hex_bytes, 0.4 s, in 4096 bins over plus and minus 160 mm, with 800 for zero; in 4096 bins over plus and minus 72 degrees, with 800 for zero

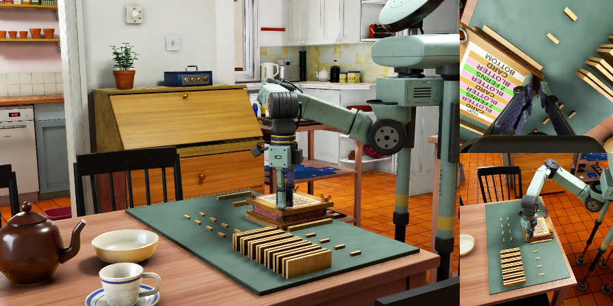R 132 359 1394, 0 100 0, -40 0 -92, 11. Base. Camera 1199, 0 16 99, 100 2 0

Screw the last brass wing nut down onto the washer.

7FB8028017FD7FCCEEFF9800800800
